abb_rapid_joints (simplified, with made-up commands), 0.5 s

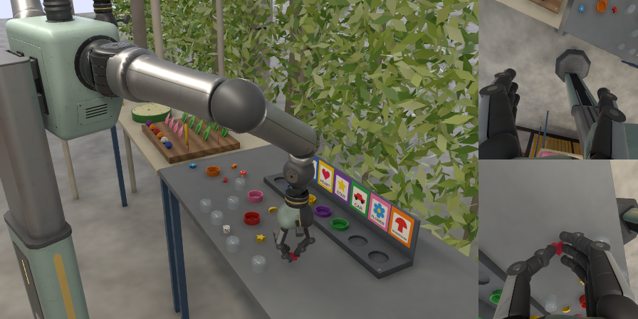R joints 91 87 -124 101 -60 -5 -39, 339 -539 63, -4 1 -100, -78 62 3, 9, tips 0 -13 144, 23 11 146, 0 14 147, -23 10 146. L joints 164 58 -119 144 -83 51 -101, 299 261 460, -1 -1 -100, 1 -100 1, 126, tips 0 76 145, 23 -74 147, 0 -74 147, -23 -74 147. Torso joints 847. Base. Camera -397 -1148 780, 61 67 -43, 73 -68 -2
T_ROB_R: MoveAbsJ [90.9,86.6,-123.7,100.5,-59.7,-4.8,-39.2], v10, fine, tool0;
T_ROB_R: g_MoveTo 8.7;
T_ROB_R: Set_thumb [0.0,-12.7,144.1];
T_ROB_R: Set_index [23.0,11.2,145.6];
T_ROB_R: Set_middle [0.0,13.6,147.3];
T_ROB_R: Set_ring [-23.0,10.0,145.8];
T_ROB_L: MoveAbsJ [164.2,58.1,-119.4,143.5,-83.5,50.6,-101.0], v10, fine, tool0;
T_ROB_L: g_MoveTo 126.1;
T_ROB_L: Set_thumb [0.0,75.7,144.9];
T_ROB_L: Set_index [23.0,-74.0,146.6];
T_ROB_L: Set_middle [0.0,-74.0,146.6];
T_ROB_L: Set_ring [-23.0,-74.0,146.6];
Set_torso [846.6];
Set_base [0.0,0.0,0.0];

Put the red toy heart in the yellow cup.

T_ROB_R: MoveAbsJ [86.8,72.0,-113.3,95.0,-65.1,-1.6,-10.4], v300, fine, tool0;
T_ROB_R: g_MoveTo 0.0;
T_ROB_R: Set_thumb [0.0,-9.8,142.9];
T_ROB_R: Set_index [23.0,10.8,145.4];
T_ROB_R: Set_middle [0.0,10.0,146.1];
T_ROB_R: Set_ring [-23.0,9.7,145.7];
T_ROB_L: MoveAbsJ [164.1,58.2,-119.4,143.7,-83.3,50.4,-100.9], v10, fine, tool0;
Set_torso [847.8];
Set_base [-0.1,0.2,0.0];
